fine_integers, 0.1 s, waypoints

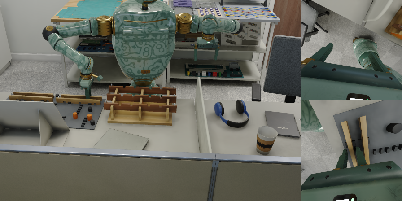R 348 -356 34, -1 0 -100, 98 -22 -1, 26. L 333 327 234, 0 0 -100, 0 -100 0, 110. Base. Camera 2011 -216 1007, -84 11 -52, 13 99 1
34831,-35593,3372,-24465,-19623,155,2562,33325,32651,23370,31414,21,-14,11000,0,0,0

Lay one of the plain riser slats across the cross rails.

34790,-35609,3436,-24466,-19625,152,0,33333,32648,23347,31414,20,-7,11000,4,-30,-6
